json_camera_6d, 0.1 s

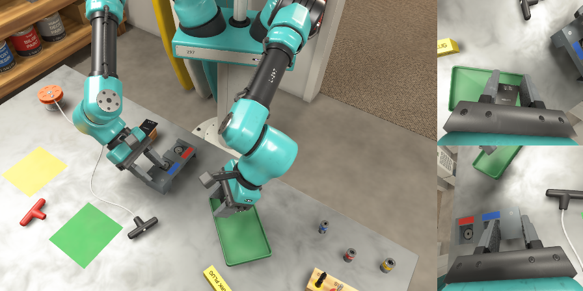R -165 60 876, 66 70 28, -53 70 -48, 41. L 4 131 803, -53 63 57, -23 -75 62, 39. Camera 765, 0 -64 -77
{"right": {"position": [-0.165, 0.060, 0.876], "rotation": [0.530, -0.164, -0.832, -0.532, 0.699, -0.477], "gripper": 0.041}, "left": {"position": [0.004, 0.131, 0.803], "rotation": [-0.818, -0.199, -0.540, -0.228, -0.749, 0.622], "gripper": 0.039}}

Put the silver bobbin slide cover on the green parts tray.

{"right": {"position": [-0.165, 0.061, 0.876], "rotation": [0.530, -0.163, -0.832, -0.532, 0.700, -0.476], "gripper": 0.032}, "left": {"position": [0.015, 0.149, 0.802], "rotation": [-0.817, -0.197, -0.542, -0.234, -0.747, 0.623], "gripper": 0.029}}
